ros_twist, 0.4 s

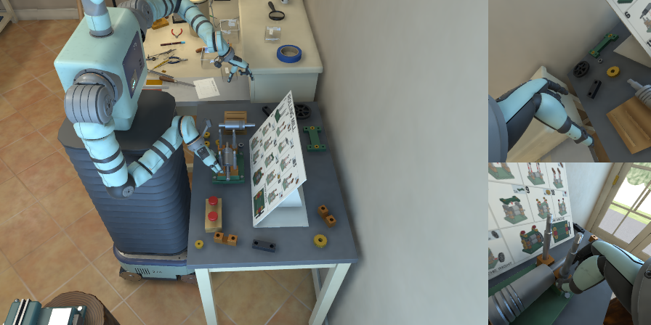R 340 -103 81, 43 19 -88, 39 -92 -1, 17, tips 13 19 104, 13 60 106, 5 37 62. L 395 311 171, 0 0 -100, -98 -17 0, 61, tips 12 11 103, 13 -89 104, 5 -37 62. Base. Camera 469 -977 1113, -3 66 -75, 100 5 0

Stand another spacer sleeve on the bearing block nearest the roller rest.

right_twist: {linear: {x: 0.004, y: -0.002, z: 0.179}, angular: {x: 0.00, y: 0.00, z: 0.00}}
right_gripper: {position: 0.016}
right_thumb: {thumb_x: 0.000, thumb_y: 0.000, thumb_z: 0.000}
right_index: {index_x: 0.000, index_y: 0.000, index_z: 0.000}
right_middle: {middle_x: 0.000, middle_y: 0.000, middle_z: 0.000}
left_twist: {linear: {x: 0.000, y: -0.162, z: -0.101}, angular: {x: -0.58, y: -0.23, z: 0.37}}
left_gripper: {position: 0.033}
left_thumb: {thumb_x: 0.000, thumb_y: -0.045, thumb_z: 0.004}
left_index: {index_x: -0.001, index_y: 0.053, index_z: 0.004}
left_middle: {middle_x: 0.000, middle_y: 0.000, middle_z: 0.000}
cmd_vel: {linear: {x: 0.000, y: 0.000}, angular: {z: 0.000}}
